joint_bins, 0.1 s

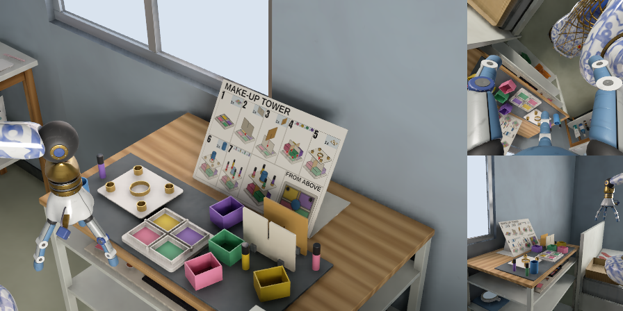R joints 11 -14 -40 115 -9 76 -138, 210 -256 1128, 0 0 -100, 0 100 0, 142, tips 0 -82 147, 71 41 147, -71 41 147. Torso joints 530. Base. Camera -629 -1048 2119, 72 38 -58, 45 -89 -3

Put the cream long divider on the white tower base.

128 128 128 128 128 128 128 255 128 128 128 128 128 128 128 128 128 128 128 128 128
